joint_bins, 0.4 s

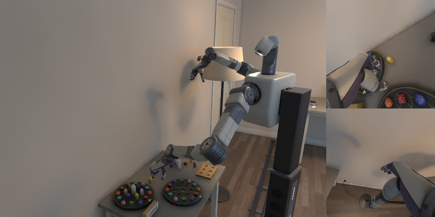R joints 98 23 -70 91 -117 97 -119, 605 -54 572, 0 0 -100, 100 0 0, 96, tips 15 -12 123, 21 106 124, 4 106 125, -13 107 122, -28 104 102. L joints -20 56 -7 96 18 -44 60, 412 515 76, 0 0 -100, -86 -51 0, 27, tips 15 -18 125, 15 -76 126, 7 -44 74, -10 -40 66, -22 -39 60. Torso joints 848. Camera -529 1269 886, 72 -62 -30, -66 -75 -2

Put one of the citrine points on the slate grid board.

128 128 128 129 128 128 128 255 128 128 128 128 128 128 128 128 128 128 128 128 128 128 128 182 107 108 91 128 115 113 73 128 128 128 128 128 128 128 128 128 128 128 128 128 128 128 128
